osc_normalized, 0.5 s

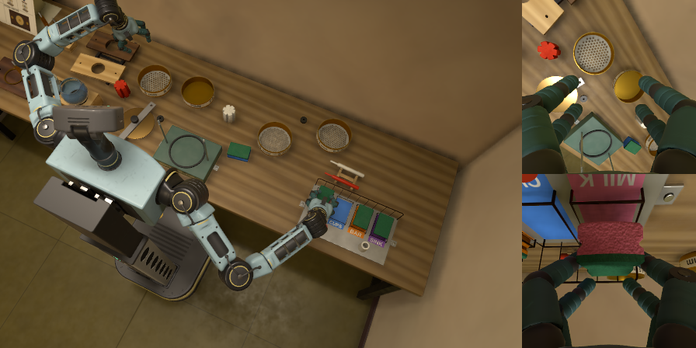R 361 -611 864, 72 1 -70, -1 100 0, 41, tips 19 -28 131, 19 30 131, -19 24 131, -19 -24 131. L 522 240 1122, 29 0 -96, 76 -60 23, 63, tips 19 39 131, 19 -40 131, -19 -40 131, -19 40 131. Base. Camera -196 -551 2283, 36 13 -93, 43 -90 4

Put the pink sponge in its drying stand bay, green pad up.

[0.050, -0.001, -0.176, -0.005, -0.033, 0.000, 0.54, 0.000, 0.000, 0.000, 0.000, 0.000, 0.000, 0.000, 0.000, 0.000, 0.000, 0.000, 0.000, 0.000, 0.000, 0.000, 0.000, 0.000, 0.000, -0.13, 0.000, 0.000, 0.000, 0.000, 0.000, 0.000, 0.000, 0.000, 0.000, 0.000, 0.000, 0.000, 0.000, 0.000, 0.000]
